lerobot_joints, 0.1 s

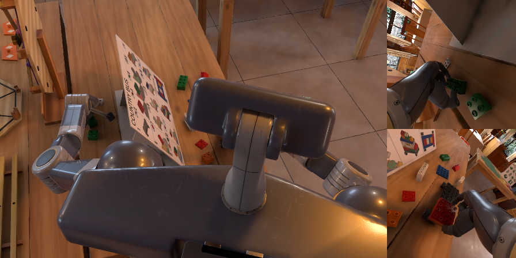R joints 3 54 -70 59 31 -53 33, 596 64 51, 1 1 -100, 91 42 2, 39, tips 15 9 124, 15 81 125, 6 45 63, -10 43 56, -22 42 51. L joints 66 61 -83 43 60 -33 -22, 560 597 16, -1 31 -95, -100 -3 0, 21, tips 16 -22 106, 17 -72 107, 6 -43 74, -10 -40 66, -21 -39 60. Torso joints 581. Base. Camera -304 0 1129, 62 15 -77, 23 -97 0
{"right_j1.pos": 3.4, "right_j2.pos": 54.5, "right_j3.pos": -70.3, "right_j4.pos": 59.3, "right_j5.pos": 30.8, "right_j6.pos": -53.0, "right_j7.pos": 32.8, "right_grip.pos": 40, "right_thumb_x.pos": 15.0, "right_thumb_y.pos": 9.4, "right_thumb_z.pos": 124.1, "right_index_x.pos": 15.3, "right_index_y.pos": 81.4, "right_index_z.pos": 125.1, "right_middle_x.pos": 6.5, "right_middle_y.pos": 44.9, "right_middle_z.pos": 62.5, "right_ring_x.pos": -9.8, "right_ring_y.pos": 43.0, "right_ring_z.pos": 56.3, "right_little_x.pos": -21.5, "right_little_y.pos": 42.1, "right_little_z.pos": 51.1, "left_j1.pos": 65.6, "left_j2.pos": 61.0, "left_j3.pos": -83.0, "left_j4.pos": 42.9, "left_j5.pos": 60.4, "left_j6.pos": -33.0, "left_j7.pos": -22.2, "left_grip.pos": 22, "left_thumb_x.pos": 16.4, "left_thumb_y.pos": -21.8, "left_thumb_z.pos": 106.1, "left_index_x.pos": 16.7, "left_index_y.pos": -72.3, "left_index_z.pos": 107.3, "left_middle_x.pos": 6.1, "left_middle_y.pos": -43.5, "left_middle_z.pos": 73.9, "left_ring_x.pos": -10.0, "left_ring_y.pos": -40.1, "left_ring_z.pos": 65.9, "left_little_x.pos": -21.1, "left_little_y.pos": -39.2, "left_little_z.pos": 59.8, "t1.pos": 581.1, "forward.pos": 0.0, "left.pos": 0.0, "turn_left.pos": 0.0}

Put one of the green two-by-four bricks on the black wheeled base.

{"right_j1.pos": 3.7, "right_j2.pos": 55.2, "right_j3.pos": -71.6, "right_j4.pos": 59.6, "right_j5.pos": 32.0, "right_j6.pos": -53.9, "right_j7.pos": 33.3, "right_grip.pos": 27, "right_thumb_x.pos": 15.0, "right_thumb_y.pos": 8.3, "right_thumb_z.pos": 124.2, "right_index_x.pos": 15.3, "right_index_y.pos": 82.4, "right_index_z.pos": 125.1, "right_middle_x.pos": 6.5, "right_middle_y.pos": 44.9, "right_middle_z.pos": 62.5, "right_ring_x.pos": -9.9, "right_ring_y.pos": 43.0, "right_ring_z.pos": 56.2, "right_little_x.pos": -21.2, "right_little_y.pos": 42.2, "right_little_z.pos": 51.2, "left_j1.pos": 65.4, "left_j2.pos": 61.0, "left_j3.pos": -83.0, "left_j4.pos": 42.5, "left_j5.pos": 60.6, "left_j6.pos": -33.0, "left_j7.pos": -22.5, "left_grip.pos": 14, "left_thumb_x.pos": 17.4, "left_thumb_y.pos": -25.8, "left_thumb_z.pos": 105.1, "left_index_x.pos": 17.7, "left_index_y.pos": -68.3, "left_index_z.pos": 106.3, "left_middle_x.pos": 6.4, "left_middle_y.pos": -43.3, "left_middle_z.pos": 73.2, "left_ring_x.pos": -10.0, "left_ring_y.pos": -40.1, "left_ring_z.pos": 64.9, "left_little_x.pos": -21.1, "left_little_y.pos": -39.2, "left_little_z.pos": 58.8, "t1.pos": 580.2, "forward.pos": 0.0, "left.pos": 0.0, "turn_left.pos": 0.0}
